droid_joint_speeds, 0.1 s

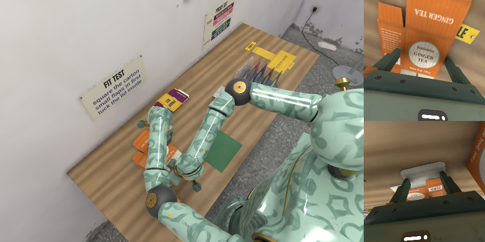R joints 97 -11 -116 87 -137 80 -100, 441 116 16, 39 4 -92, -11 99 0, 72. L joints 71 6 -65 65 99 -128 -78, 549 67 20, -3 12 -99, 11 -99 -13, 110. Torso joints 317. Base. Camera 218 313 847, 36 -42 -83, -77 -64 0

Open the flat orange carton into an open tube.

[-0.07, -0.03, -0.04, -0.08, -0.02, -0.04, 0.01, 0.35, -0.02, 0.08, -0.01, 0.09, -0.07, 0.02, -0.01, 0.00, 0.000, 0.000, 0.000, 0.00]
